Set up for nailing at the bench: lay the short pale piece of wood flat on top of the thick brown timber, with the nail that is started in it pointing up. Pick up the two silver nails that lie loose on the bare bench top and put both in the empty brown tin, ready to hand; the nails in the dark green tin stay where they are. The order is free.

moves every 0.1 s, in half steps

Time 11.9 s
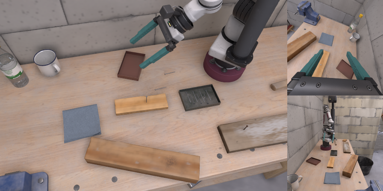C557 R494625371426566488467480592080

hold
R501508510495510497500
R502518524484524491496
R504530541475542483500
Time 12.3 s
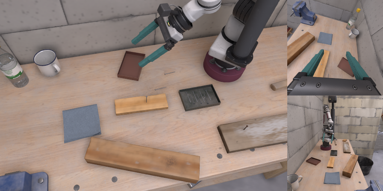C557 R494627374428569491477488597076

R507540552468556479496
R514546556465564480500
R520548558465568480497
R523548555465570480500
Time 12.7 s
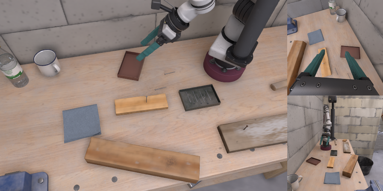C557 R498637386438578504524514596069

R526548552465570480496
R529546549467572481500
R532544544469572482497
R535544539470572485500
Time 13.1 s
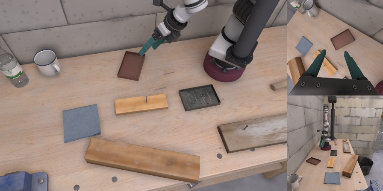C557 R504647396454588512571529564062

R537542535471574486495
R538540531472574484500
R540540528474574485496
R540538523476574486500
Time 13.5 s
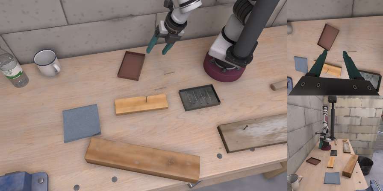C557 R512655402470595514595528510053

R540536519476576486494
R539536513478576487500
R538534510479576488493
R537534508480576486500
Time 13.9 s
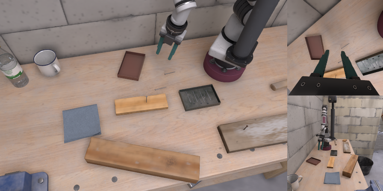C557 R521663405486599509586517452040

R535534504482576487490
R533536503484576488500
R530538501485572489496
R525540501490558490500
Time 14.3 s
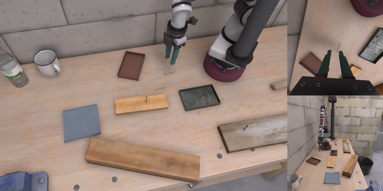C557 R527671405498600502549503413026

R518538501495540493500
R509526501498522496500
R502510501498508499500
R500502500
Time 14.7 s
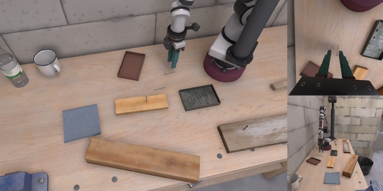C557 R529676406501600500536500407026

hold
hold
R497512494500502500500
R493534484499508502500
R492544482499508502500
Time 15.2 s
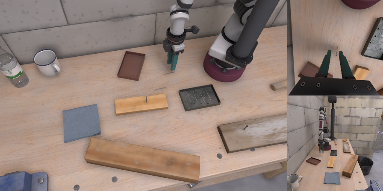C557 R528679404500600500533500406026

R495538488
R497528494499502502500
R499518497
R501508498
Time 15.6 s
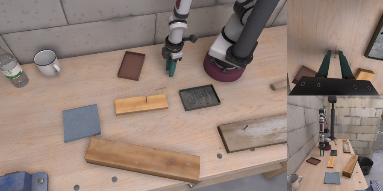C557 R528686402500600499531500405026

R500504500
hold
hold
R500502500500500500474
hold
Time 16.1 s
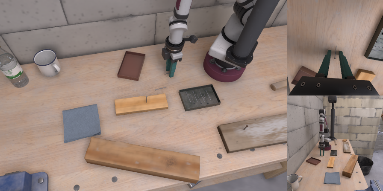C557 R528686402499600499531500405024

hold
hold
R499500497
R497488498
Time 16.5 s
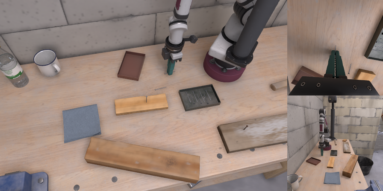C557 R528686402500600500531500405002

R494468499500502500500
R486460501499504502500
R480464502499504502500
R483476502501502503500
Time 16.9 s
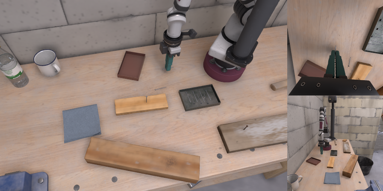C557 R525678402498600499529500404002

hold
hold
R495498501500502500500
R475488504498506503500
